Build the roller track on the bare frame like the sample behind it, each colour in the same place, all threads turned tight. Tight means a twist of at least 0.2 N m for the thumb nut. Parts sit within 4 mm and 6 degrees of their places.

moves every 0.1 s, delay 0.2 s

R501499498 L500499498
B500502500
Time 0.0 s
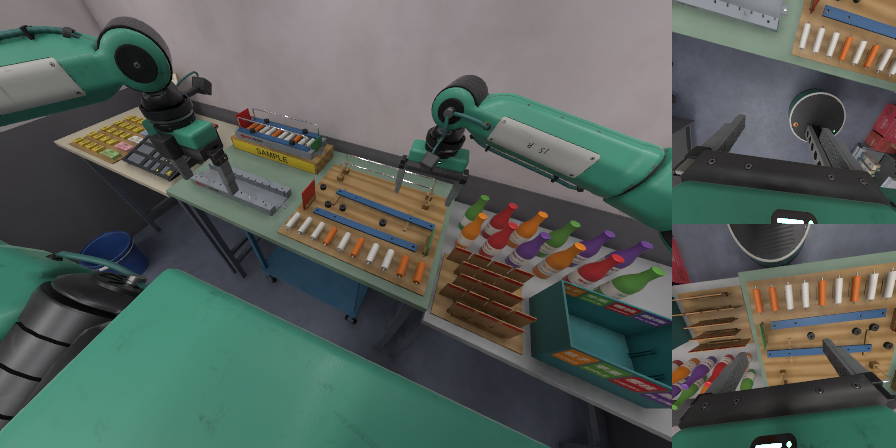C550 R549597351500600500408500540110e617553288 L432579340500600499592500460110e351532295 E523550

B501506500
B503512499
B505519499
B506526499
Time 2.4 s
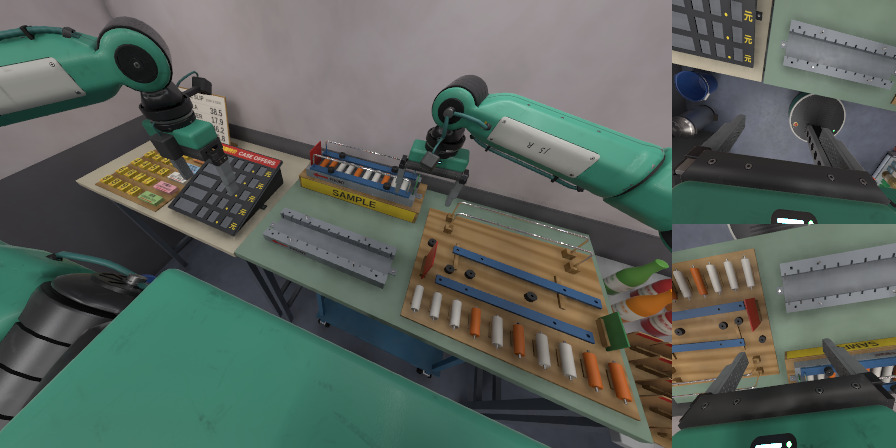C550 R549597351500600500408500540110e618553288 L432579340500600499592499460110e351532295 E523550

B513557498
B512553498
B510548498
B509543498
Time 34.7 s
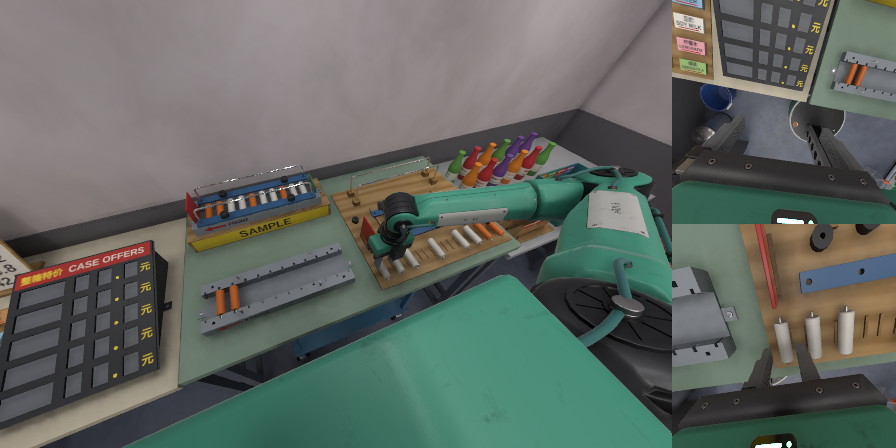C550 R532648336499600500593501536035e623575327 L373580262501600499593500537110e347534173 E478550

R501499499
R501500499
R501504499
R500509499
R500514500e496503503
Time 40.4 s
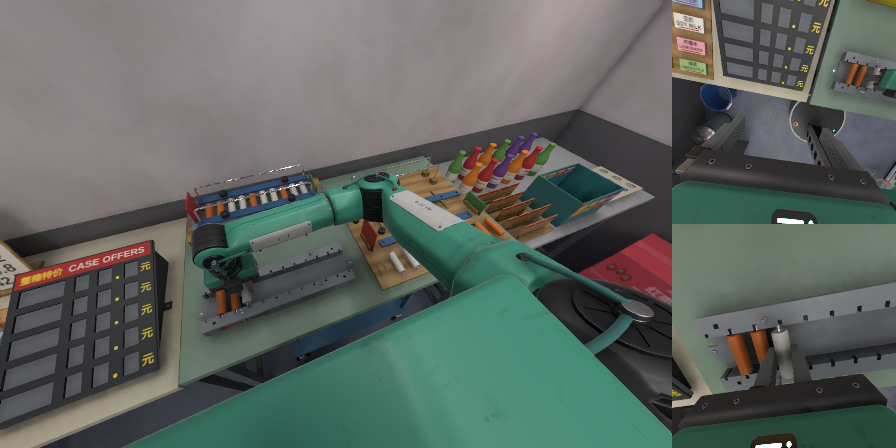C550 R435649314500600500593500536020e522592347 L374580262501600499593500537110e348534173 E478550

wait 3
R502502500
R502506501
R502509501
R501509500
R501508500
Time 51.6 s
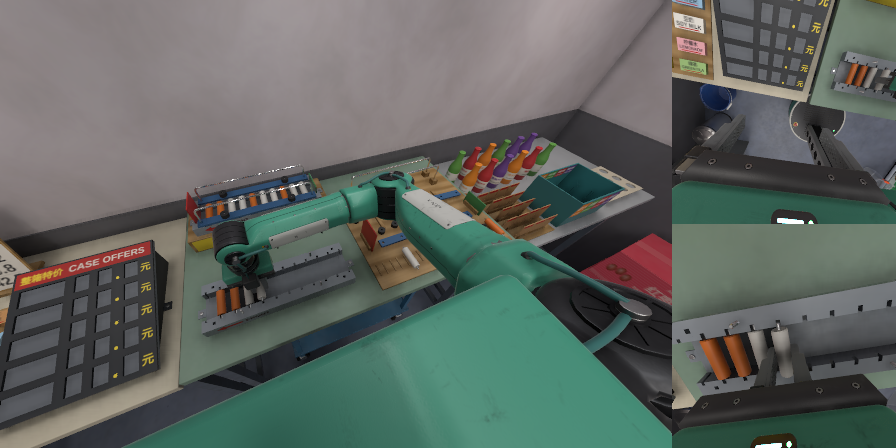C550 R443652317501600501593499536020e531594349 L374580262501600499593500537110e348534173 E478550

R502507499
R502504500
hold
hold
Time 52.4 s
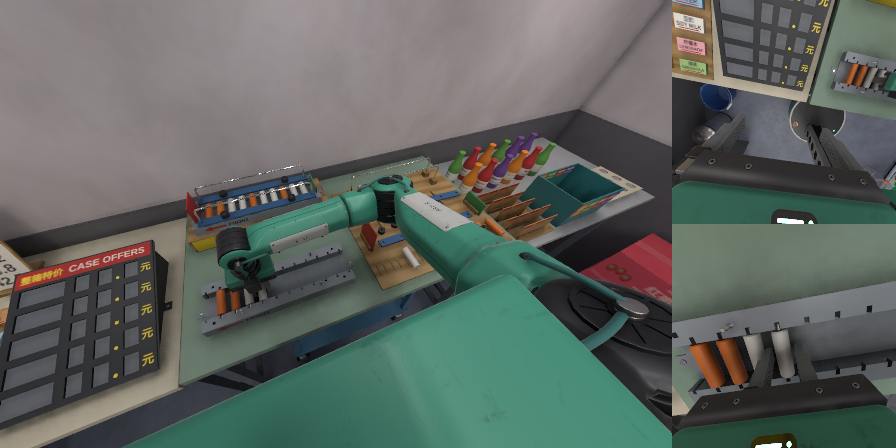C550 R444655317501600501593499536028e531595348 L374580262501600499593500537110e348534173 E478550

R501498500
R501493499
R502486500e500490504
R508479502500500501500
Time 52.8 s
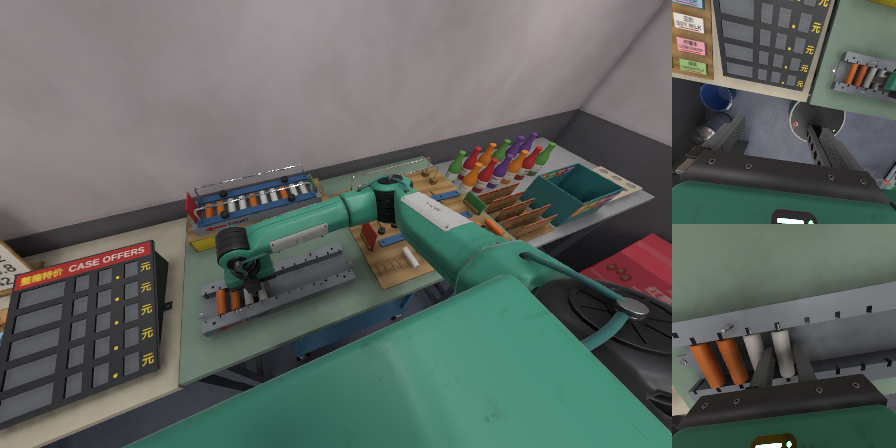C550 R444654317501600501593499536028e531595348 L374580262501600499593500537110e348534173 E478550

R517475505500500501506
R532480509
R545488513
R552494515
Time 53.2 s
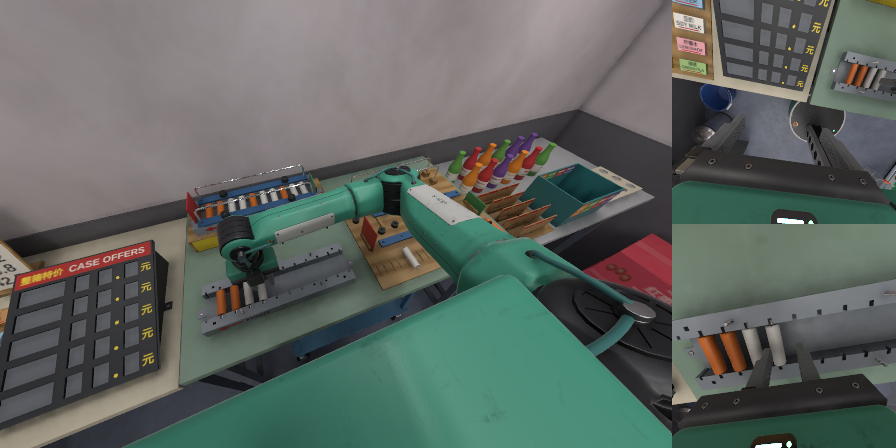C550 R453645320500600501593500536034e538590352 L374580262501600499593499537110e348534173 E478550

R553495515
R553495515
R554495515
R554495515
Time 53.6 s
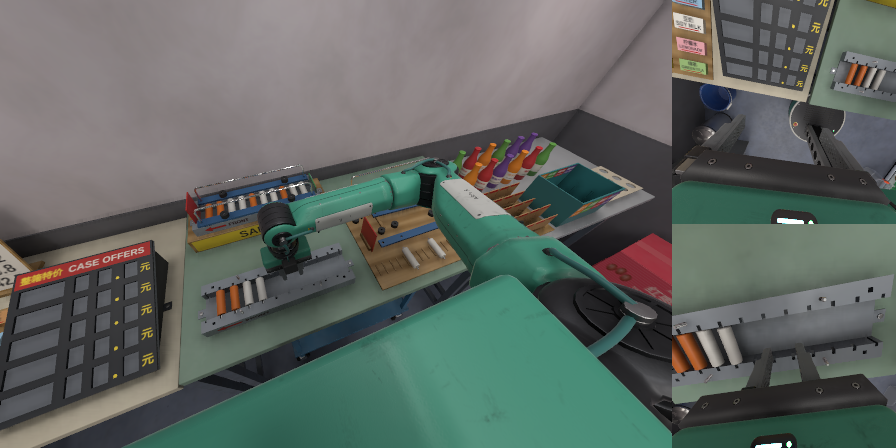C550 R472643326499600501593500536034e561587354 L373580262501600499593499537110e348534173 E478550

R554496515
R554497516e558486487
R554497516e557484483
R553497515e556485479
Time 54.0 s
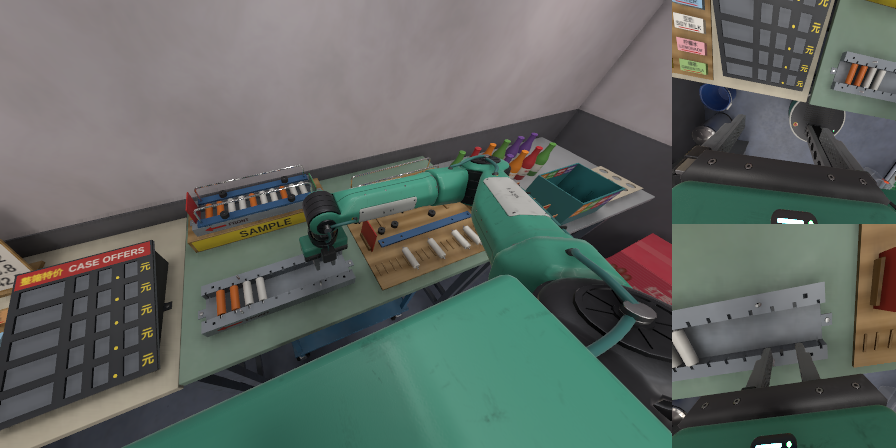C550 R497642333499600501593500536034e586582349 L373580262501600499593499537110e348534173 E478550

R552498514499500500500e554486475
R550499514
R546499513
R536499510
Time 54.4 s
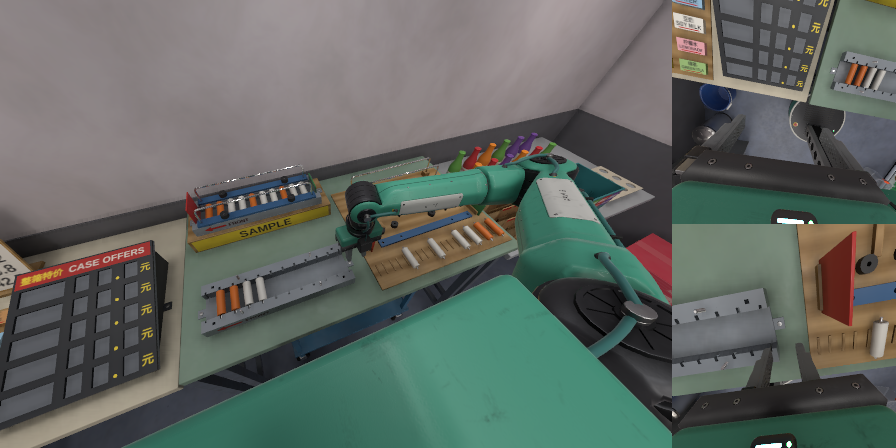C550 R516641339499600500593501536034e609576339 L373580262501600499593500537110e348534173 E478550

R528499508
R530499509
R537500510
R545500512
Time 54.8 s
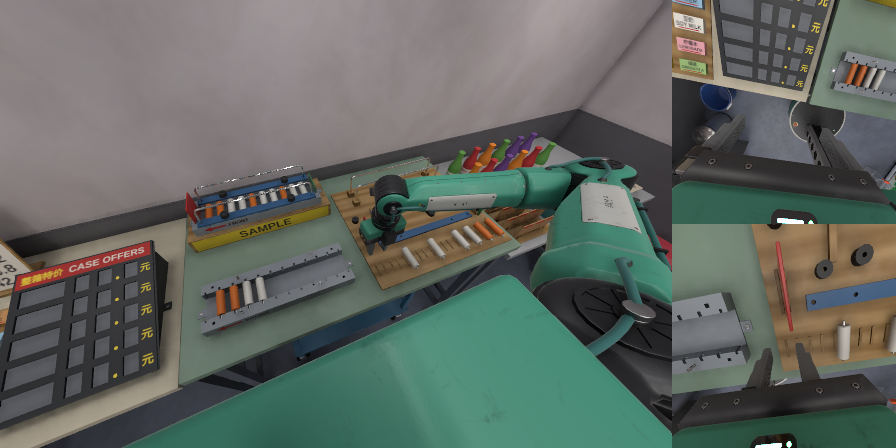C550 R532641344500600500593500536034e621573330 L373581262501600499593500537110e348534173 E478550

R551500514
R554501516
R553501515
R553502515
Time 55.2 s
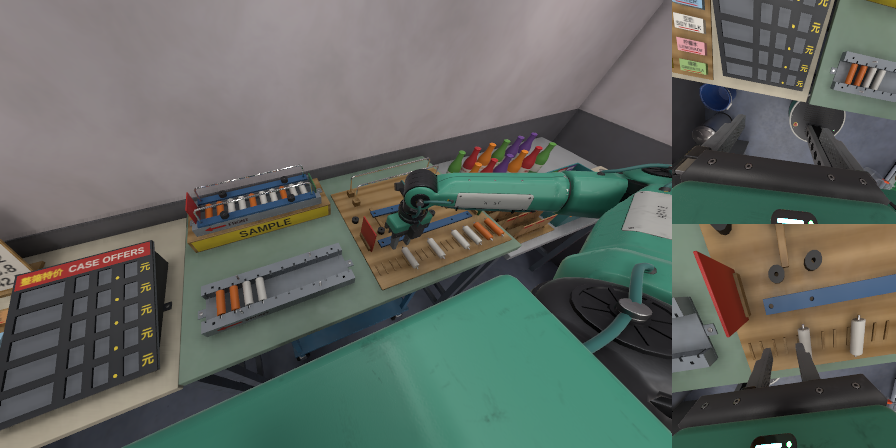C550 R550642349500600500593500536034e634567315 L373580262501600499593500537110e347534173 E478550

R553502515
R553502515
R553503515
R553504515
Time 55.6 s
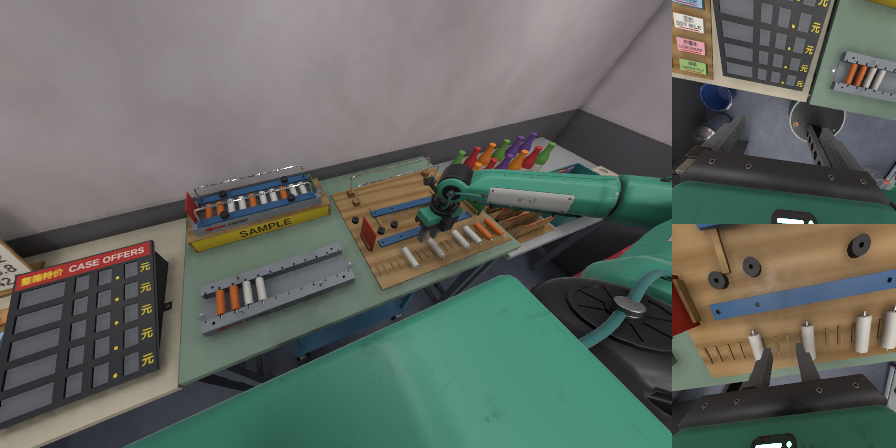C550 R572643356499600500593500536034e643560301 L373580262501600499593500537110e347534173 E478550

R553504516
R552504515
R552504515e506497486
R553504515e504498490
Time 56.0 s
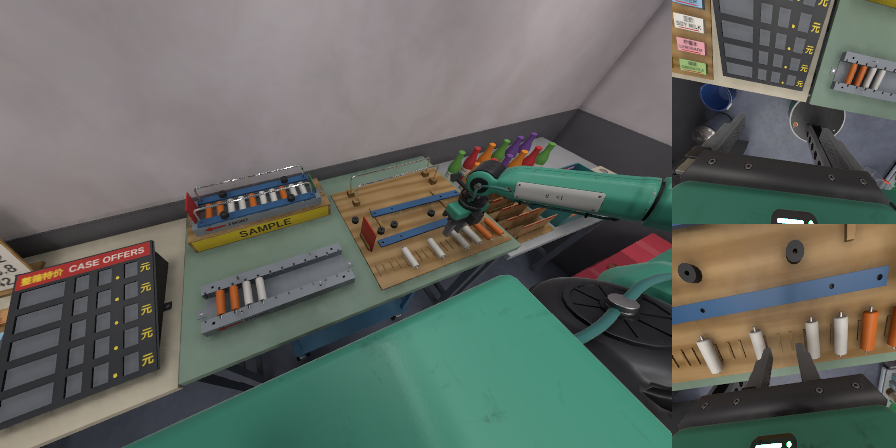C550 R595645363499600500593501536034e646556293 L373580262501600499593500537110e347534173 E478550

R552505515e503499493
R548505514e501499497
R542505512
R530503508
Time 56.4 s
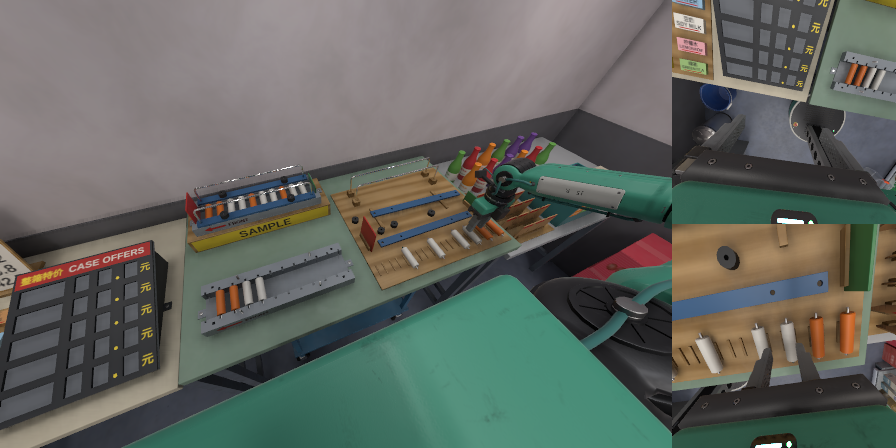C550 R616647369499600500593501536034e647556289 L373580262501600499593500537110e347534173 E478550

R519502505
R509500502
hold
hold
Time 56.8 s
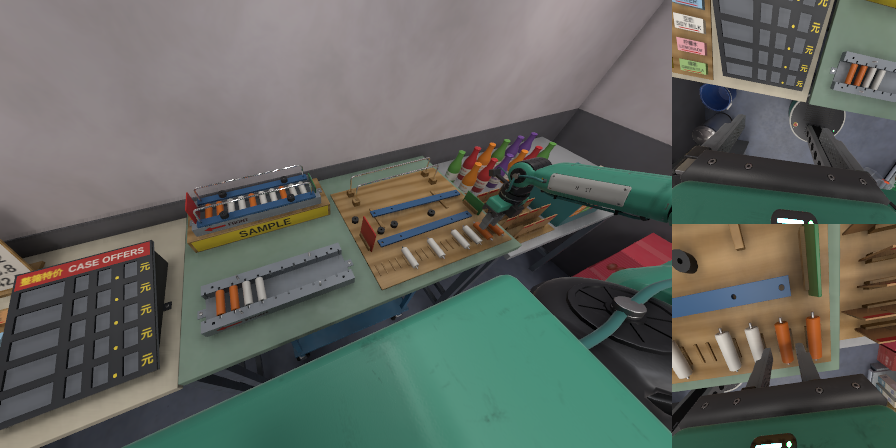C550 R626648372500600500593500536034e647556289 L373580262501600499593500537110e347534173 E478550

hold
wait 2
R498499498
hold
hold
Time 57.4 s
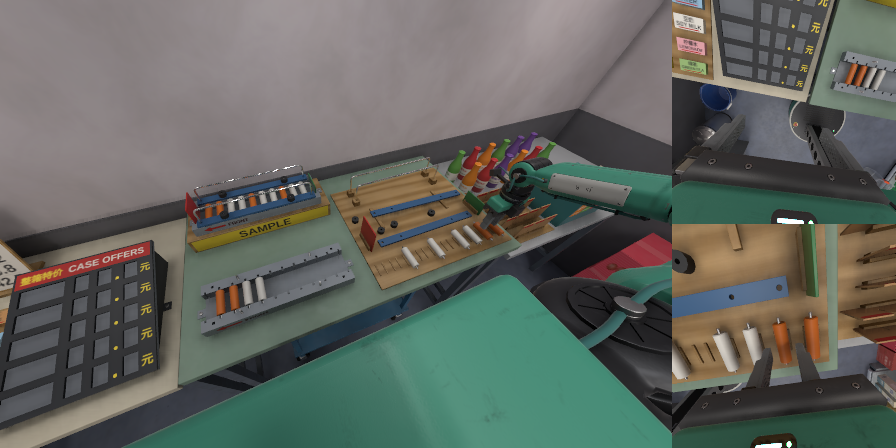C550 R625648372500600500593500536034e647556289 L373580262501600499593500537110e347534173 E478550

hold
R500504499
R500509499
R499514500
R500516500
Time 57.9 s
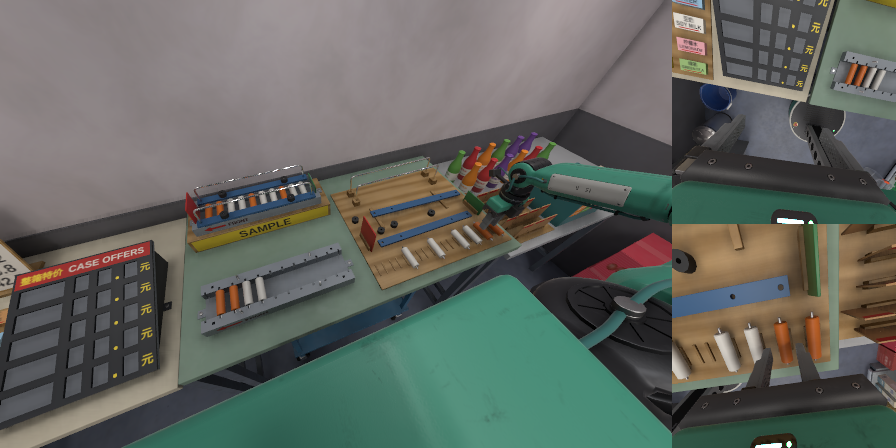C550 R625650372500600500593500536034e647556290 L373580262501600499593500537110e347534173 E478550

R500515499
R500511499
R499505499
R500501499
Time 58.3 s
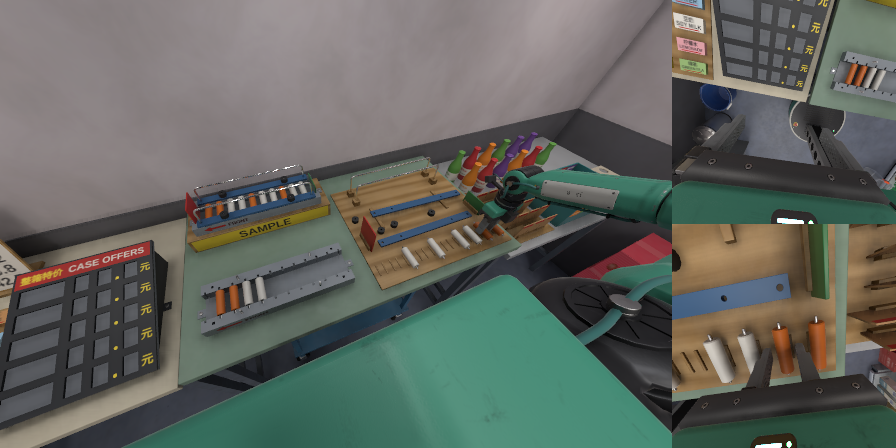C550 R625656372500600500593500536034e646557292 L373580262501600499593500537110e347534173 E478550

hold
hold
R500499499500500500478
hold
hold
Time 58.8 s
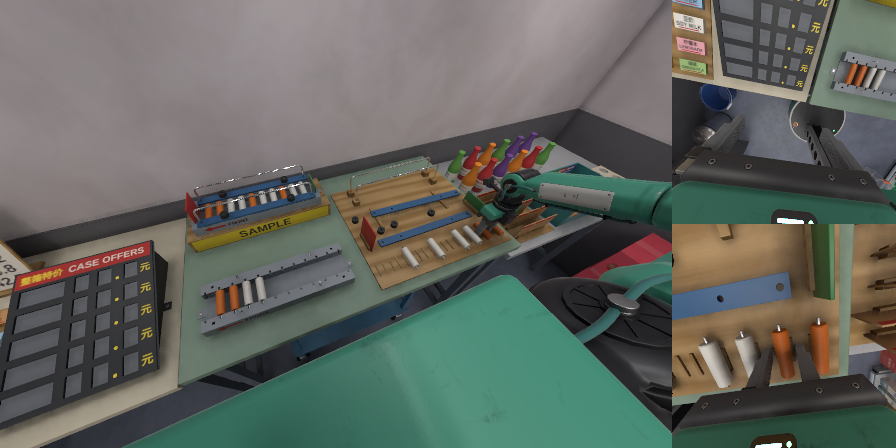C550 R625657372500600500593500536034e646557293 L373580262501600499593500537110e347534173 E478550

hold
R499497499
R499492499
R497484498
R488474495
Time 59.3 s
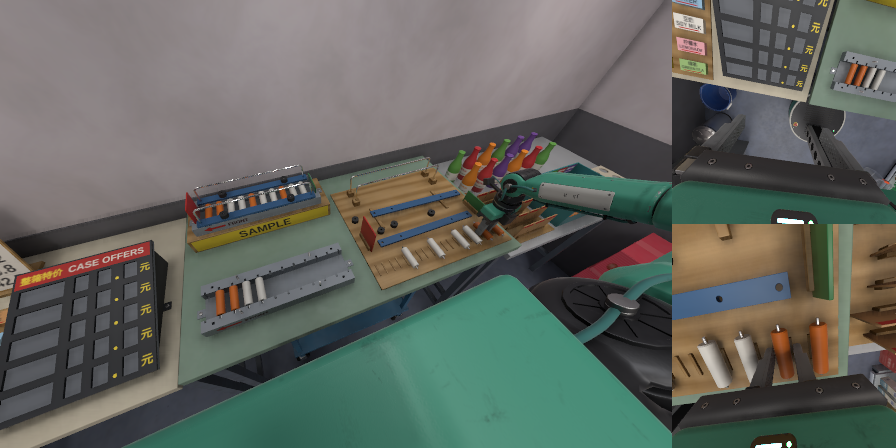C550 R625657372500600500593500536028e646557292 L373580262501600499593500537110e347534173 E478550

R474465491
R454459485
R435456479
R441481479
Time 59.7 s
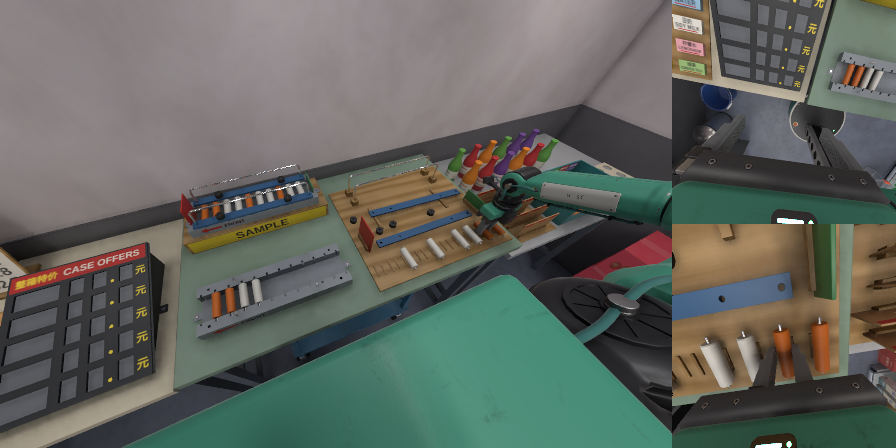C550 R615649368499600501593500537020e645555287 L372579261500600499593500537110e345535170 E478550

R446494486
R449495488
R448492485
R446488481
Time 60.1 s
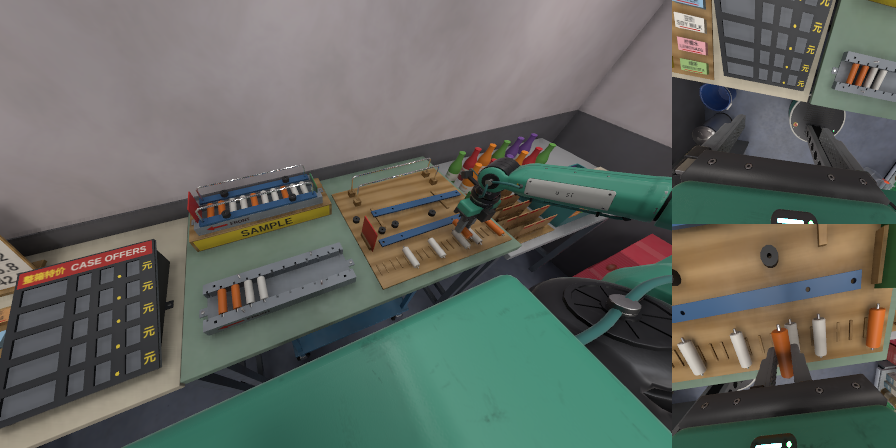C550 R593643363500600500593500536020e646557293 L373580262501600499593500537110e347534173 E478550

R444487480
R444488482
R445489484e485511532
R446489485e482510534
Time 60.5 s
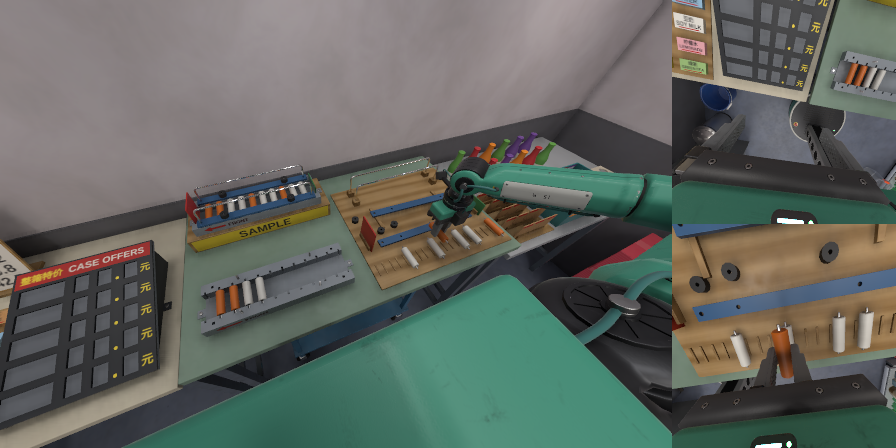C550 R570639356500600500593500536020e643561302 L373580262501600499593500537110e347534173 E478550

R447488484e476511537
R446488482e473511539
R447488483
R452492485
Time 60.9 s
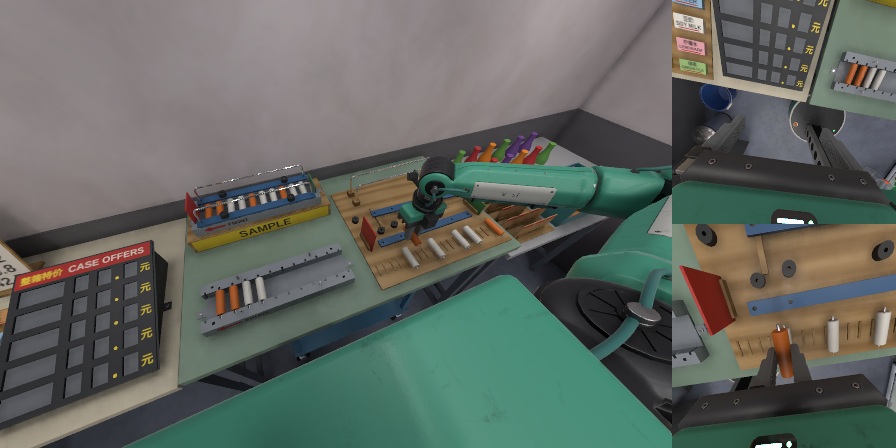C550 R547634349500600500593500536020e633565317 L373580262501600499593500537110e347534173 E478550

R459495487
R468498489
R472499490
R466501489
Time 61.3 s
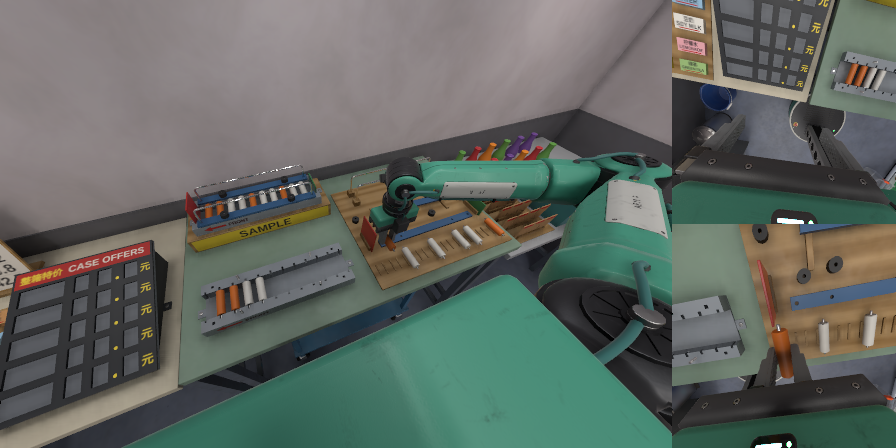C550 R529632344500600500593500536020e621569330 L373580262501600499593500537110e348534173 E478550

R456503486
R449507485e448515532
R446509484e444515530
R446509483e441513527
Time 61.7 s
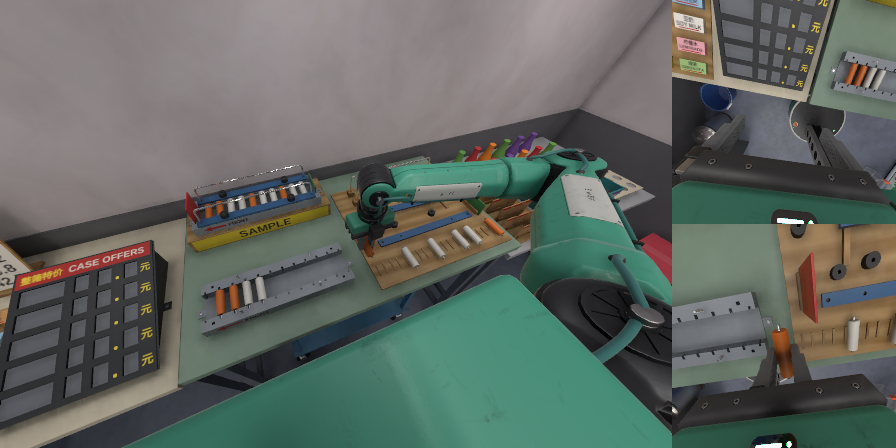C550 R511634339500600500593500536020e604575342 L373580262501600499593500537110e347534173 E478550

R446508482
R446507482
R447507482
R447507483
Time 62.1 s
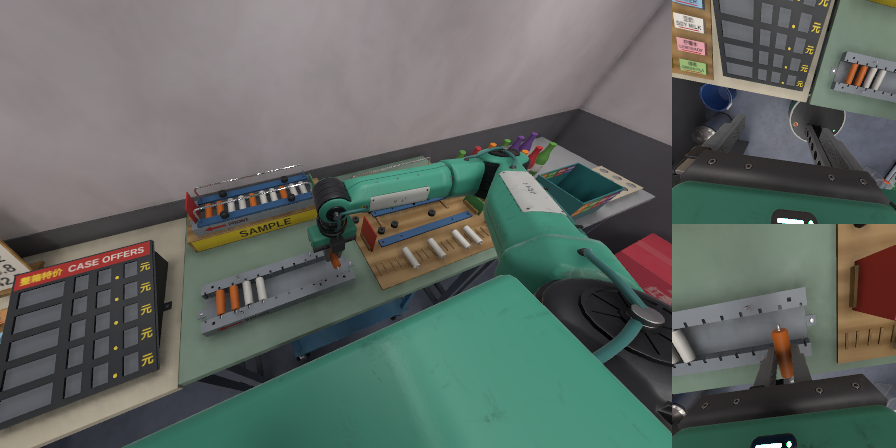C550 R488637332500600500593500536020e579581352 L373580262501600499593500537110e348534173 E478550

R446507484
R446508483
R449508484
R459511487
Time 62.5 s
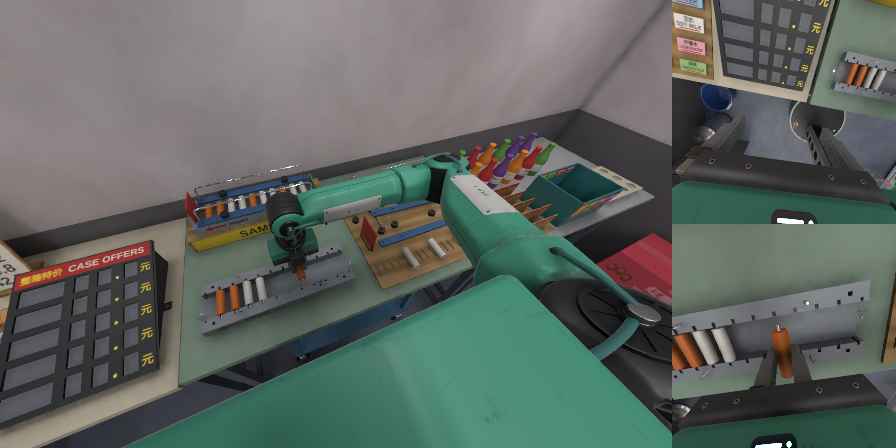C550 R465641325500600500593500536020e553586354 L373580261501600499593500537110e348534173 E478550

R471514491
R486516495
R496514498
R500509499
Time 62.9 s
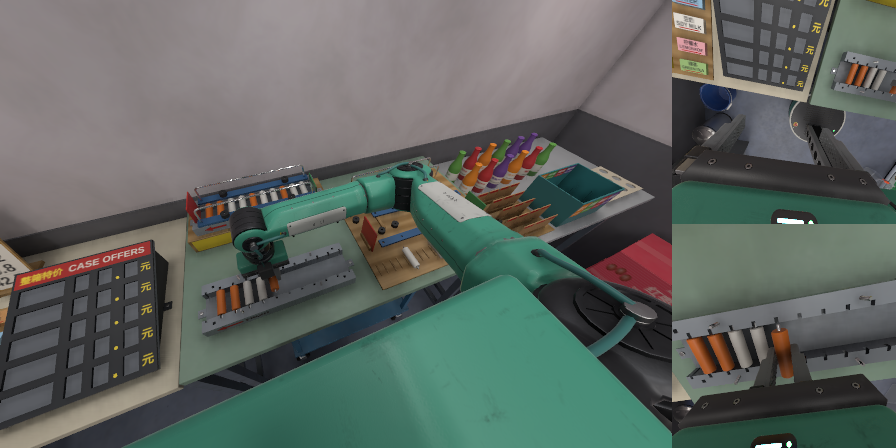C550 R452647321500600500593500536020e540590352 L374580262501600499593500537110e348534173 E478550

hold
hold
hold
hold
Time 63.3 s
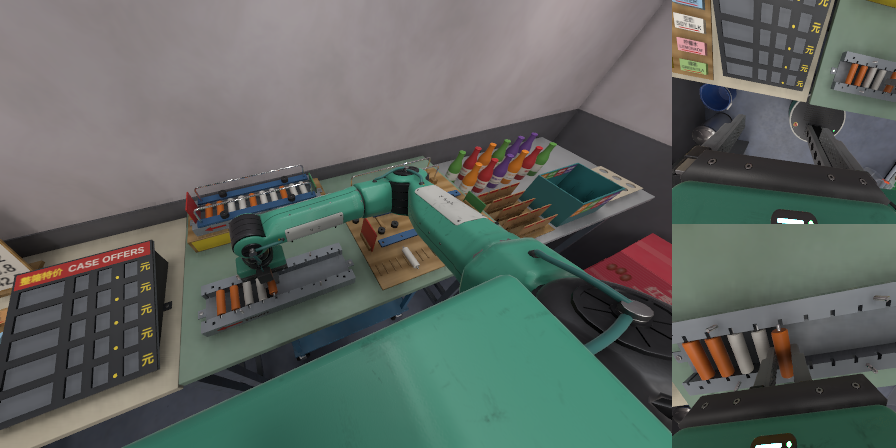C550 R451649321500600500593500536020e539592351 L374580262501600499593500537110e348534173 E478550

R502499500
R503499500
R504499500
R503499500
hold
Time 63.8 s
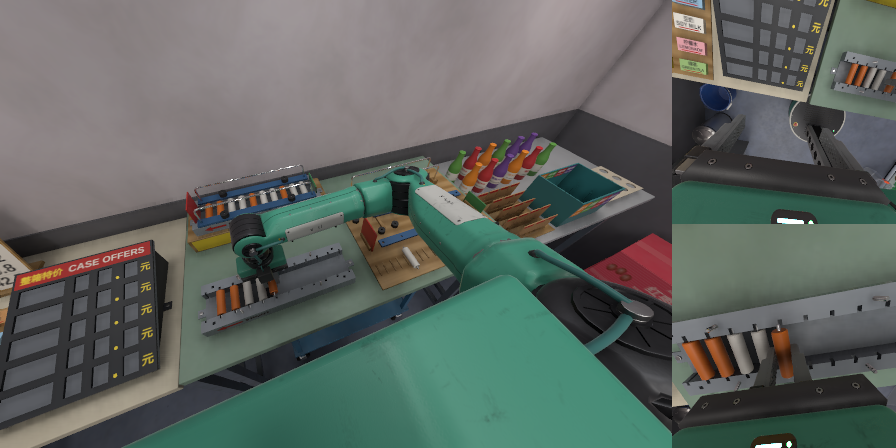C550 R452649321500600500593500536020e540592352 L374580262501600499593500537110e348534173 E478550

hold
R500502500e498498500
R500506500
R500509500
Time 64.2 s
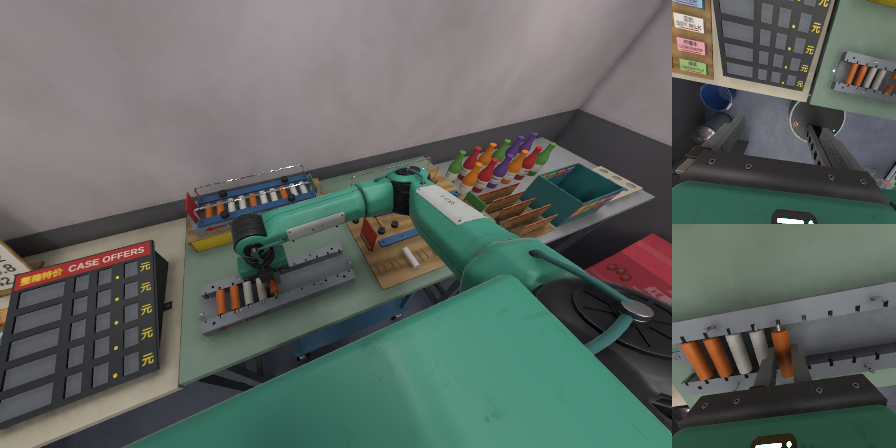C550 R452650321500600500593500536020e540591352 L373580262501600499593500537110e348534173 E478550

R501510499
R501508500
R501506500
R501503499
